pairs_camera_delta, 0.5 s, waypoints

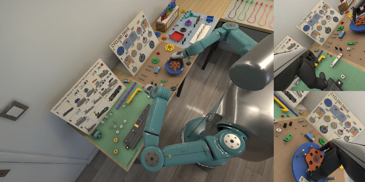R 287 -199 1045, 13 48 87, -83 -43 36, 58, tips 15 -1 124, 15 99 126, 6 44 63. L 89 27 879, 13 47 87, 62 65 -44, 22, tips 17 -21 107, 17 -72 108, 6 -43 75. Base. Camera 916, -13 -47 -87

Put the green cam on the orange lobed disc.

R: position x=-5 y=-21 z=-39 rotation rx=+0.0 ry=+0.4 rz=-0.2 grip=+2 thumb thumb_x=+0 thumb_y=-3 thumb_z=+0 index index_x=+0 index_y=-1 index_z=+0 middle middle_x=+0 middle_y=-1 middle_z=+9 | L: position x=+0 y=+0 z=+0 grip=-1 thumb thumb_x=-1 thumb_y=+0 thumb_z=+0 index index_x=+0 index_y=+0 index_z=+0 middle middle_x=+0 middle_y=+0 middle_z=-1 | base forward=+0 left=+0 turn_left=+0.0
